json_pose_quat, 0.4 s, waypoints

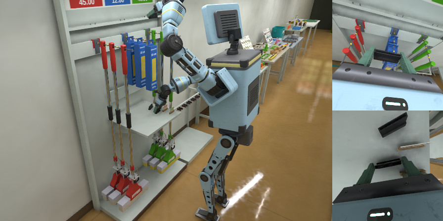R 589 8 28, 37 3 -93, 5 -100 -1, 76. L 484 187 800, 86 -5 -50, -6 -100 0, 67. Base. Camera -477 1463 961, 49 -74 -46, -83 -56 0
{"right": {"position": [0.589, 0.008, 0.028], "rotation": [0.009, -0.981, -0.022, -0.191], "gripper": 0.076}, "left": {"position": [0.484, 0.187, 0.800], "rotation": [0.016, 0.866, -0.027, 0.499], "gripper": 0.067}, "base": [0.000, 0.000, 0.000]}

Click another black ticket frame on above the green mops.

{"right": {"position": [0.589, 0.008, 0.020], "rotation": [0.006, -0.981, -0.027, -0.194], "gripper": 0.070}, "left": {"gripper": 0.057}}
